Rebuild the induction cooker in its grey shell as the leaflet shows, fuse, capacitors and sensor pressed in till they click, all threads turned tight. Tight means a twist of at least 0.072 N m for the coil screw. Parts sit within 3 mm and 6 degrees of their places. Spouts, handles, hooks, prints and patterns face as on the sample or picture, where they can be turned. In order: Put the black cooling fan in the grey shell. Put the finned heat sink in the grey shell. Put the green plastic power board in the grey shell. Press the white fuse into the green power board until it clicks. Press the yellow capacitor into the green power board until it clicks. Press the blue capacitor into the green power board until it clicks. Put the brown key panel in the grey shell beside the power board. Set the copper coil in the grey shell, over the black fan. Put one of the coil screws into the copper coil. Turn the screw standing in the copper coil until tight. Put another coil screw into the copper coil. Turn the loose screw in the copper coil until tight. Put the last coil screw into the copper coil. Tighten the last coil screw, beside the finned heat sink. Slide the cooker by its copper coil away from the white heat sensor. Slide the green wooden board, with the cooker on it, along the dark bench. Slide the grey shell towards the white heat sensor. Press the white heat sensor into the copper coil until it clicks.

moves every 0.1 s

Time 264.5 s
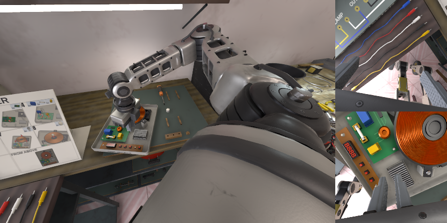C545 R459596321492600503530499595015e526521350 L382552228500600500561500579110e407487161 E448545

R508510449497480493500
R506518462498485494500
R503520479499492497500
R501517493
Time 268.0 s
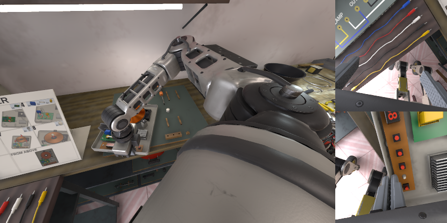C545 R462612304500600500507500600003e511528348 L382552228500600500561500579110e407487161 E448545

R500493500
R500492500
R500494500500500500500
R500496500
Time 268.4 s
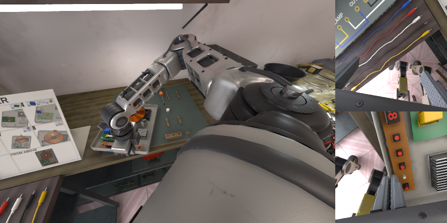C545 R462610304500600499507501600003e512527348 L382552228500600500561500579110e407487161 E448545

R502497500
R504495501501499500500
R507496503501497500500
R509497505501496500500
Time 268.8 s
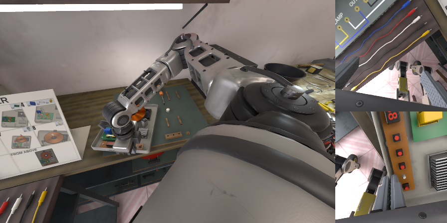C545 R464609305500600499505501600003e515527349 L382552228500600500561500579110e407487161 E448545

R511498507501496500500
R512498508501495500500
R513498509501494500500
R514498510501494500500
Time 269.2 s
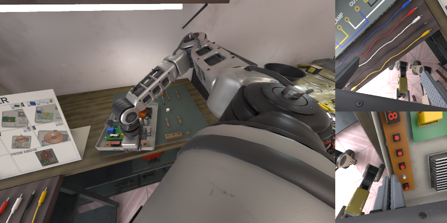C545 R468609307500600499499501600003e521526350 L382552228500600500561500579110e407487161 E448545

R513499511501495500500
R512499510501495500500
R511498510501496500500
R509498509501496500500
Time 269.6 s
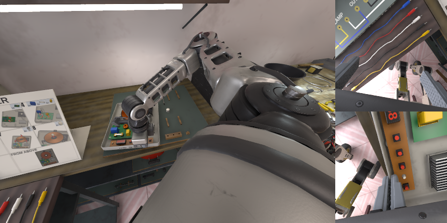C545 R475609311500600499489501599003e529526350 L382552228500600500561500579110e407487161 E448545

R506498507
R503499505501499500500
R501501504
R500503503
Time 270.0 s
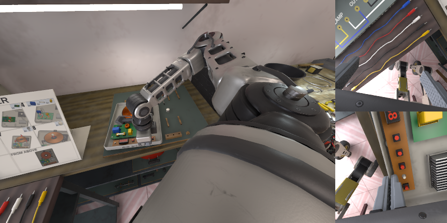C545 R477609313500600499486501599003e532526351 L382552228500600500561500579110e407487161 E448545

R499503502
R499503502
hold
hold
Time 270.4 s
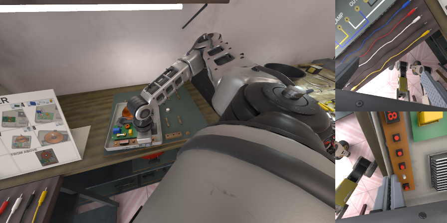C545 R477611313500600500486501599003e532527351 L382552228500600500561500579110e407487161 E448545

hold
R498501502501501500490
R498504502501501500511
hold
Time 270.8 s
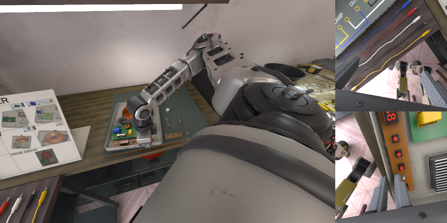C545 R477611314500600500486500599014e531527351 L382552228500600500561500579110e407487161 E448545

hold
hold
R501498500
R501491500
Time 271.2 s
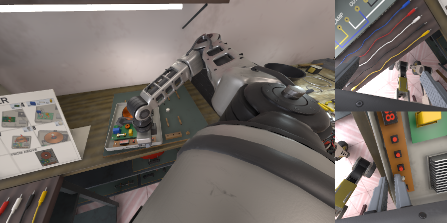C545 R477611314500600500487500599014e531527351 L382552228500600500561500579110e407487161 E448545

R501481502500501500500
R504472510500507500500e519487499
R508470522500514500500e529485497
R513480536500523500500
